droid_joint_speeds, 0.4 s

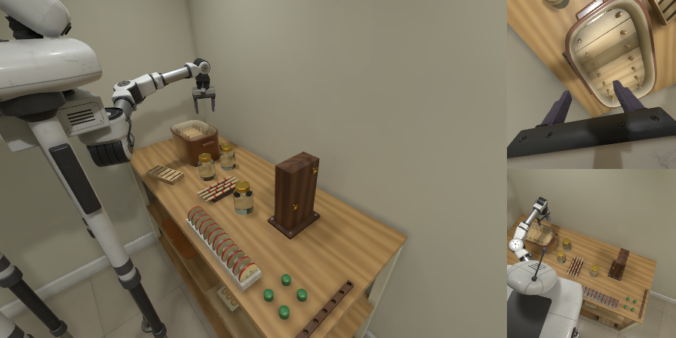R joints -61 102 85 72 88 99 103, 798 282 1066, 2 14 -99, -92 40 4, 77. Torso joints 666. Base. Camera 73 -778 1456, 61 60 -53, 68 -73 -4

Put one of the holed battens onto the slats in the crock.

[0.61, -0.20, 0.33, -0.98, 0.38, -0.34, -0.05, 0.26, 0.000, 0.000, 0.000, 0.000]
